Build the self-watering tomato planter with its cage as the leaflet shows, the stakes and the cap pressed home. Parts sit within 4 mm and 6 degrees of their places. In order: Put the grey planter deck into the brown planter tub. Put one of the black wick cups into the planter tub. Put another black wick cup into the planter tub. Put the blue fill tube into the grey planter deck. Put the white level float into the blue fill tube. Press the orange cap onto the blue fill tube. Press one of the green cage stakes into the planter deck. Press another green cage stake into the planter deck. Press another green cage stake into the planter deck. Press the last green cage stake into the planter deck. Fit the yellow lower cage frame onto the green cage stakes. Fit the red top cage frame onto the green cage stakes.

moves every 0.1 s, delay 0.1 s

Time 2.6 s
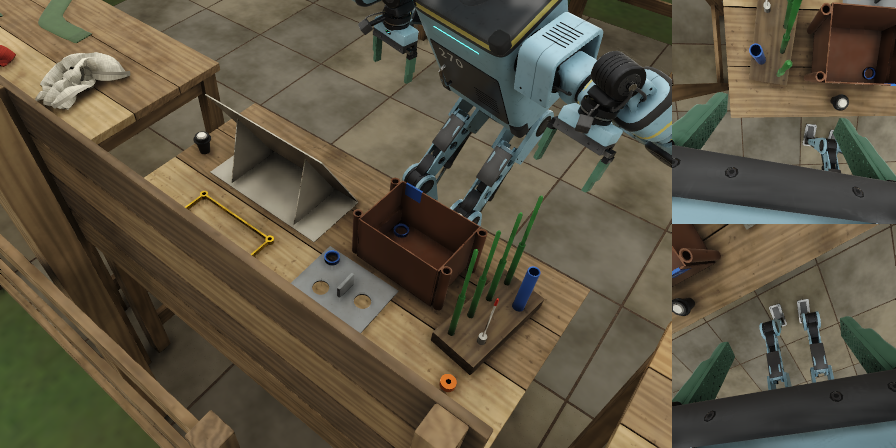C549 R534710564500600500440500580110e488667624 L612701460476595482440500580110e682701483

hold
L499501499
L498501499
L498501499501500500500
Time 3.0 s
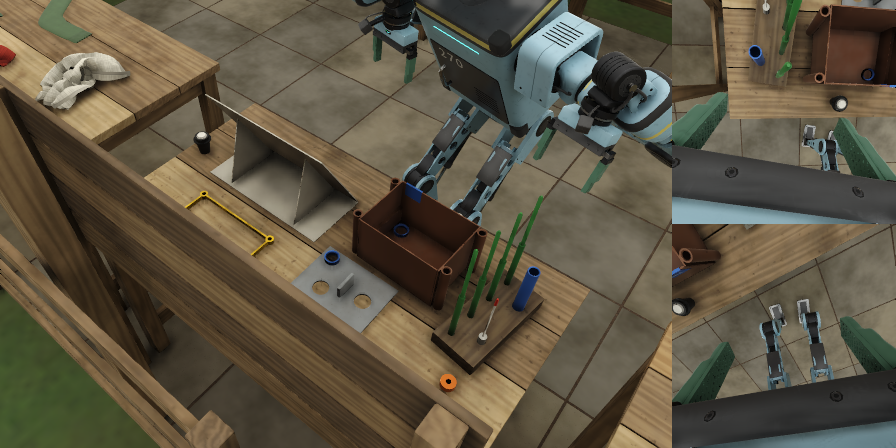C549 R534710564500600500440500580110e488667624 L612701460475595482440499580110e682702483

L498501499
Re500500500 L497502499e497503498
L497502498500501501500e497504498
Re500500500 L496501498501501501500e497503498
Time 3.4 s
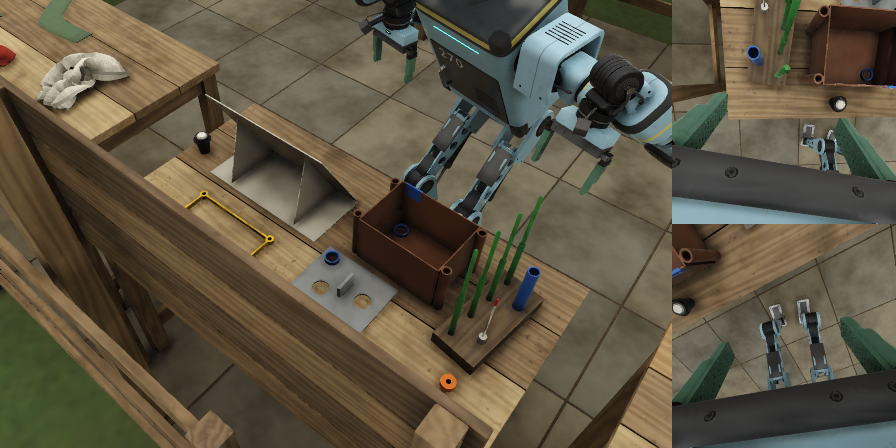C549 R534710564500600500440500580110e488667624 L611702460475595483440499580110e681702482

L496502498e497501498
L496501498500500501500e496500498
L495502498e497503498
L495501498501500501500e497501498
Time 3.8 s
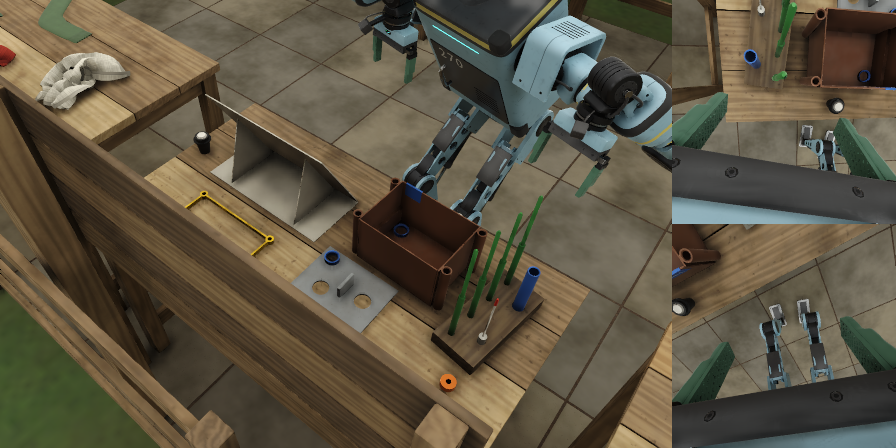C549 R533710564500600500440500580110e488667624 L610702459474595484440497580110e680702481

L495501498501501501500e497501498
L494501498e495500497
L494501498e495500497
L494500498501501500500e496499497
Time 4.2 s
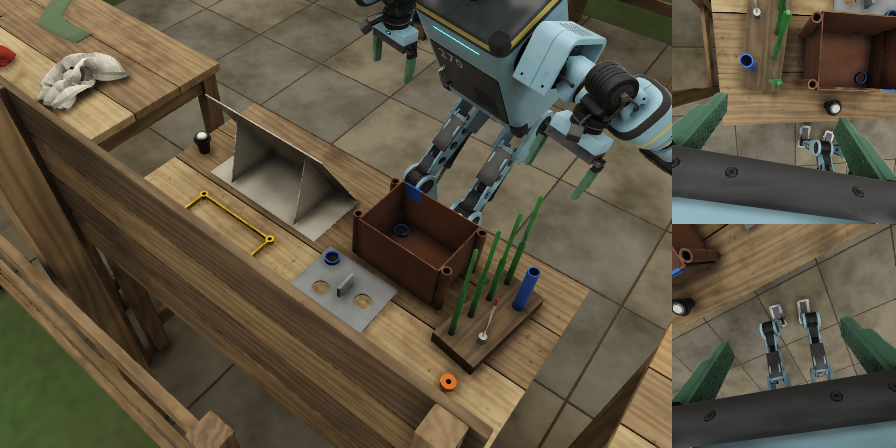C549 R534710564500600500440500580110e488667624 L607703458473595485440496580110e678703480

L493502498501501500500e496500497
L493500497e496499497
L494500497e496499497
L494500498500501500500e496499497
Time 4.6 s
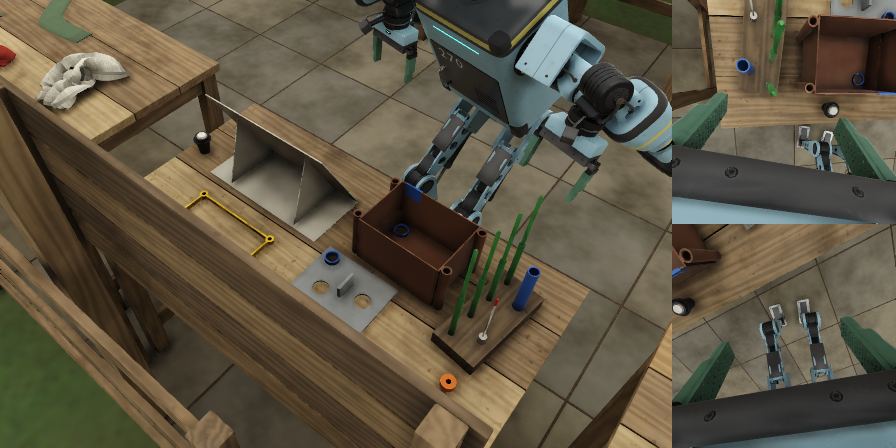C549 R534710564500600500440500580110e488667624 L605703456473595486441495581110e676702479

L494500498e496498497
L494499497e496497497
L494499497e497496497
L494499497499500500500e496496497
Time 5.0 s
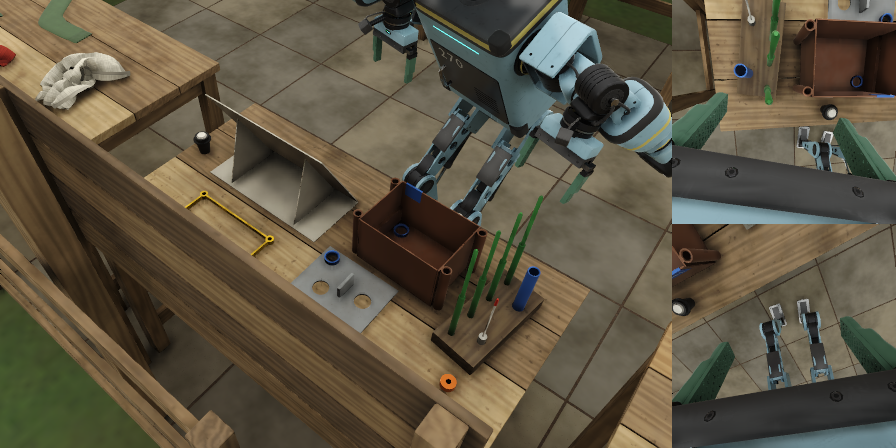C549 R534710564500600500440500580110e488667624 L602703455472595486441495581110e674701478

L495499498e497496498
L495499498499501500500e498496498
L495498497e498495498
Re501499500 L496498497499500499500e497495499
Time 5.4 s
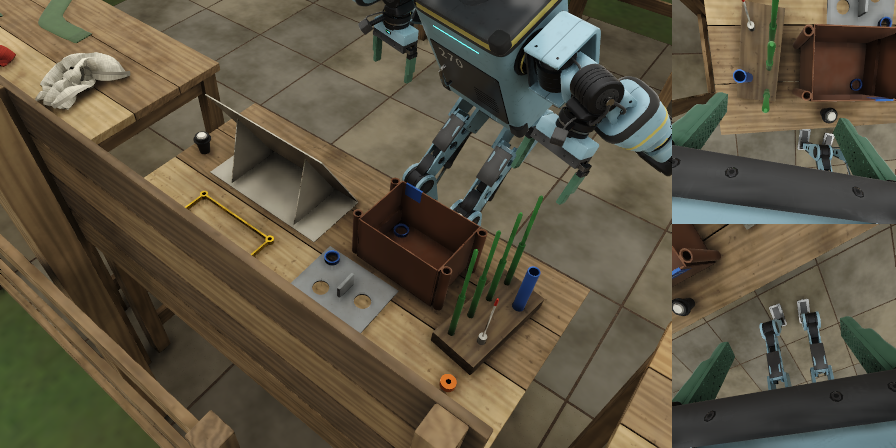C549 R534710564500600500440500580110e488667624 L600703454472595485442496581110e673700477

L496498497e497495498
Re501499500 L497498497e498495499
L497498497499500500500e498496500
L498498498e499496500
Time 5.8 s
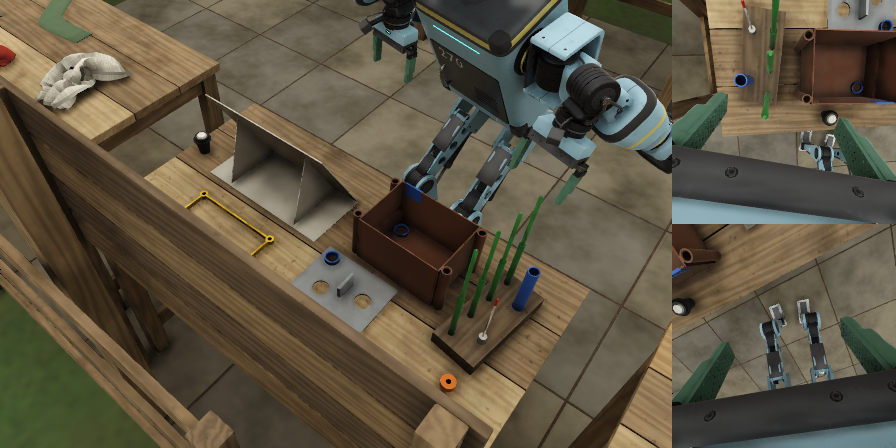C549 R534710564500600500440500580110e488666624 L599702453473595485442497581110e672697477

Re499503499 L498498498499499499500e499495500
L499499497e499496501
L499498497e499498501
L499498498499500500500e498497500
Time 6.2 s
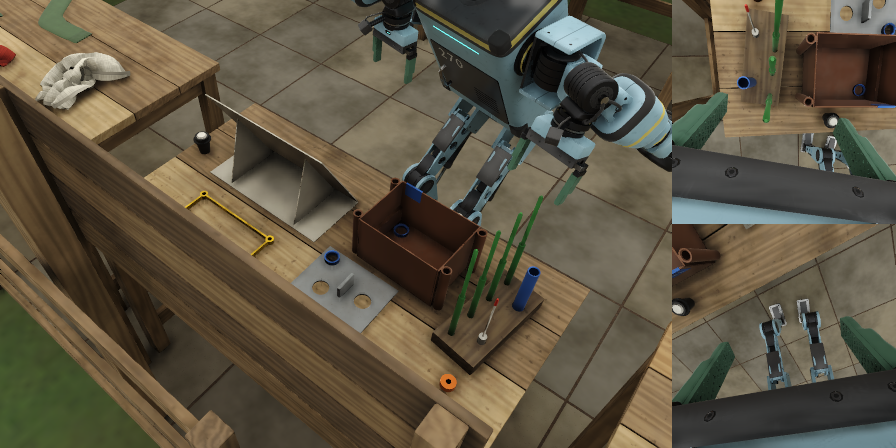C549 R533710564500600500440500580110e488667623 L598702452474595483441498581110e671696477

L499498498e499496501
L500499498499499499500e500497501
L500499498e500497501
L500499499e500497501
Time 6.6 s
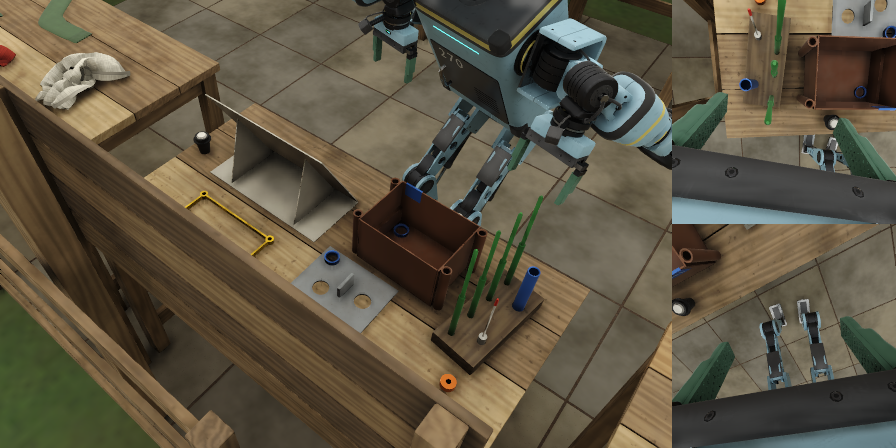C549 R534710564500600500440500580110e488667624 L598701451475595482440499580110e671694477

L500498499
L500499499
hold
L500500500499500500500
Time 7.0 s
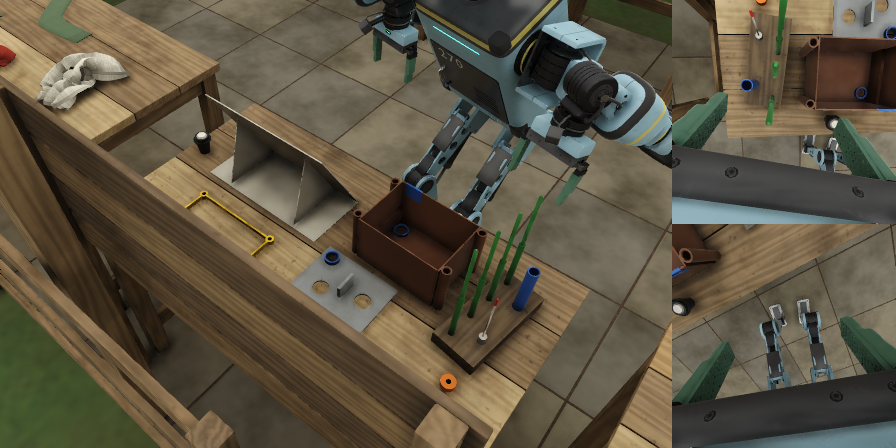C549 R534710564500600500440500580110e488667624 L598701450475595482440499580110e671693477

L500500500
hold
hold
B501499501
B504496503
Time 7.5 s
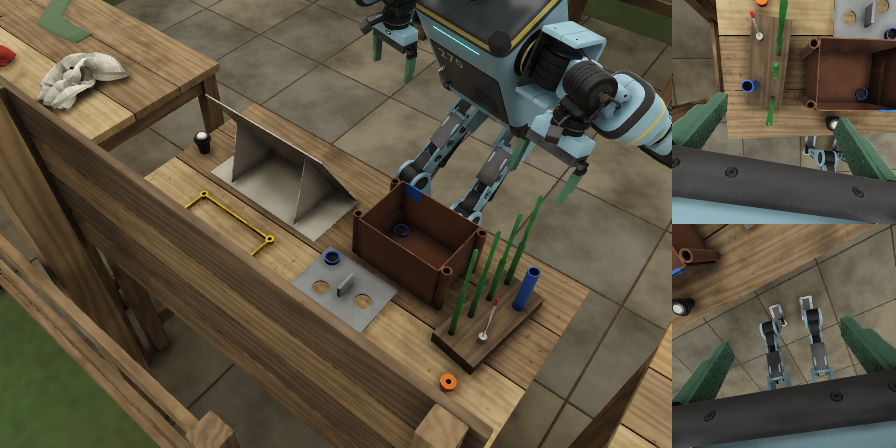C549 R534710564500600500440500580110e488667623 L598701450475595481440500580110e671694477

B510490506
B515484510
B520480513
B525476516
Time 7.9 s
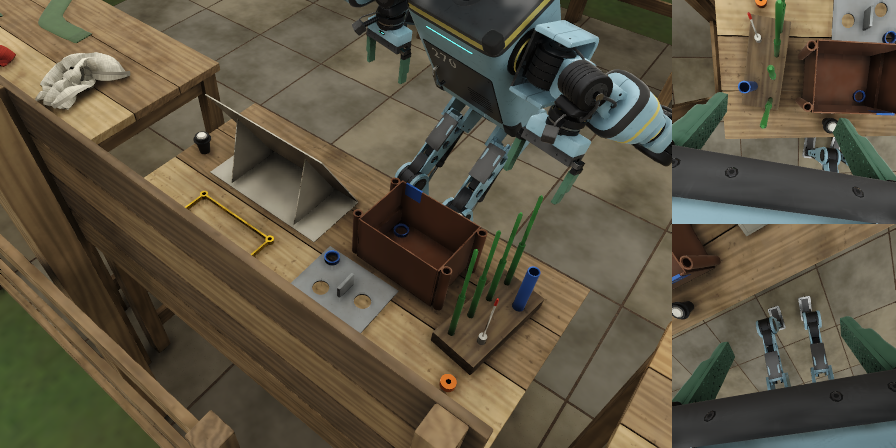C549 R528710563500600500438500578110e482667622 L595701451475595481438500579110e668694479

B529472519
B532468522
B534466523
B536465524
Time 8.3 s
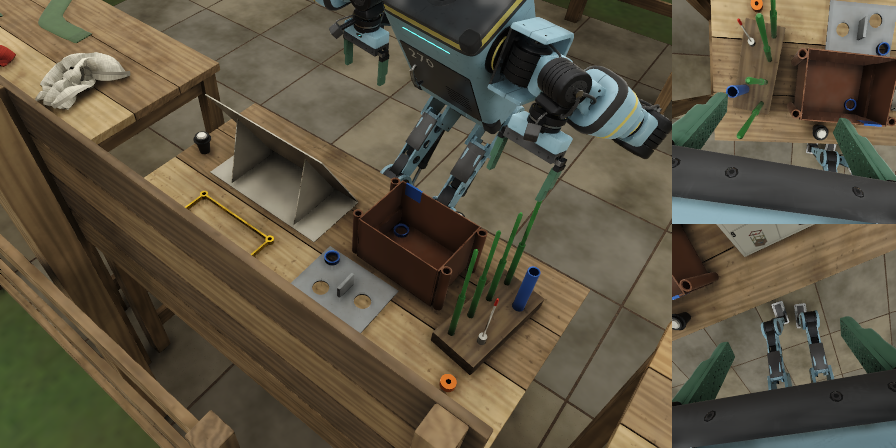C549 R513710560500600500433500575110e465667617 L587701452476595479434500575110e659694484

B536465524
B536465523
B535466523
B533467522
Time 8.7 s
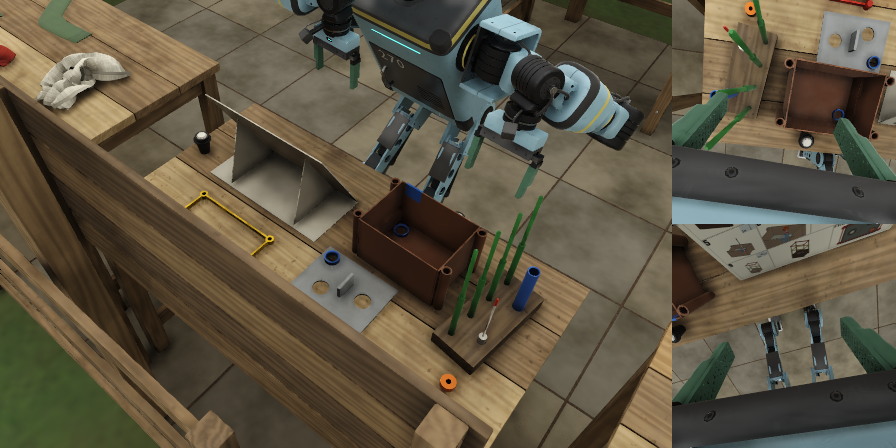C549 R495710556500600500428500570110e443667609 L576701454478595478428500570110e646694490

B530470520
B527473518
B523478515
B518482512
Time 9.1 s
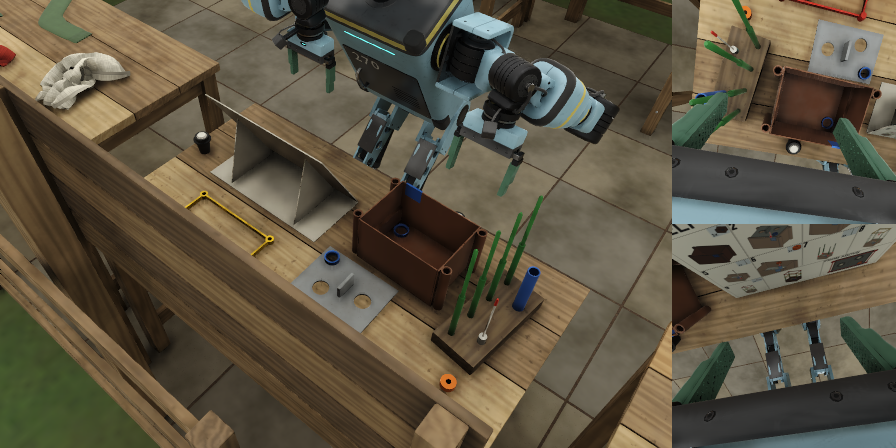C549 R482710552500600500425500566110e425667601 L568701454479595476425500566110e635694495

B513487509
B508492506
hold
hold
